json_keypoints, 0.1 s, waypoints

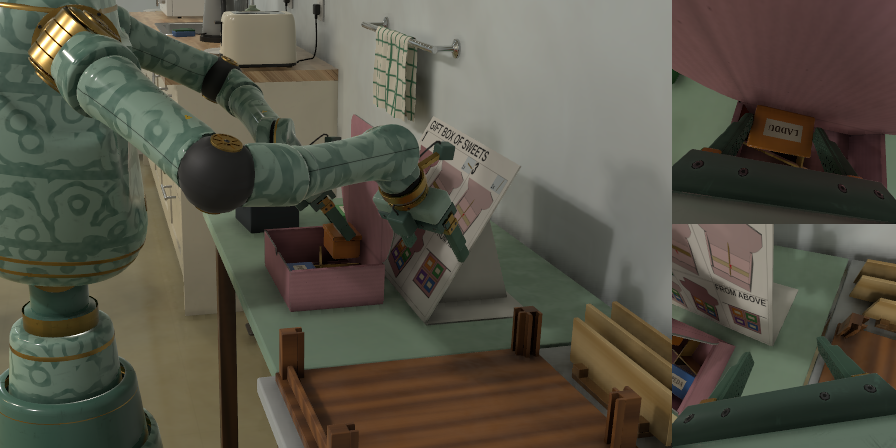R 569 -285 943, 50 33 -80, 55 -84 0, 88. L 511 51 874, 59 -1 -81, 0 -100 1, 83. Base. Camera 63 -1588 1412, 25 92 -30, 97 -25 1
{"right": {"points": [508.6, -325.0, 1038.6, 539.2, -239.7, 943.1, 598.9, -330.2, 942.9]}, "left": {"points": [440.7, 52.2, 971.1, 511.4, -0.4, 874.7, 511.2, 102.9, 873.5]}, "base": [0.0, 0.0, 0.000]}

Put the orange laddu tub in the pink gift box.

{"right": {"points": [507.9, -324.3, 1038.2, 539.1, -239.2, 942.7, 598.3, -330.0, 942.7]}, "left": {"points": [440.6, 52.4, 960.5, 511.4, 4.7, 864.0, 511.2, 98.1, 863.0]}, "base": [0.2, -0.4, 0.001]}
